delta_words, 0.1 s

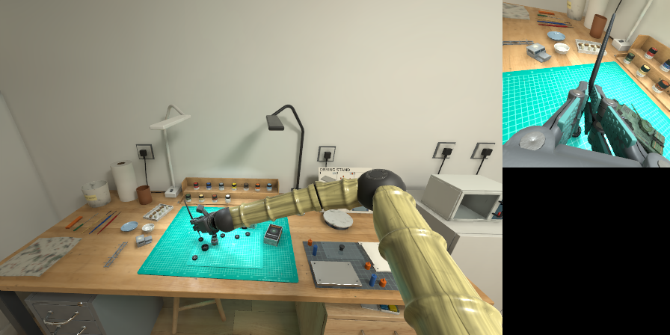R -241 557 702, -67 51 54, 63 -1 78, 7. Base. Camera 645, 0 38 93, 100 0 0

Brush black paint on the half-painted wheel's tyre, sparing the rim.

R up 1 close 7 B500500500
